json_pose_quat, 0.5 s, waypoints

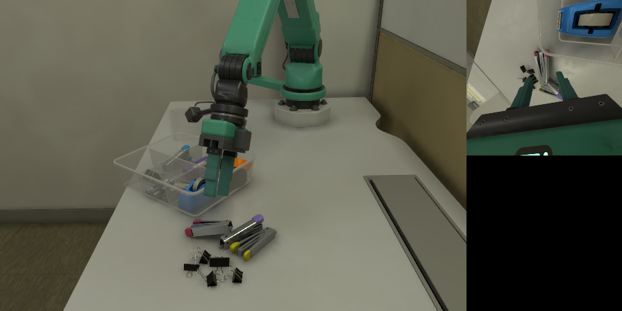R 577 249 81, 42 18 -89, -82 -34 -46, 47. Camera 998 750 456, -62 -66 -43, -72 69 -3
{"arm": {"position": [0.577, 0.249, 0.081], "rotation": [0.200, -0.807, 0.540, -0.129], "gripper": 0.047}}

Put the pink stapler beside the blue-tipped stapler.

{"arm": {"position": [0.604, 0.264, 0.035], "rotation": [0.106, -0.822, 0.555, -0.069]}}
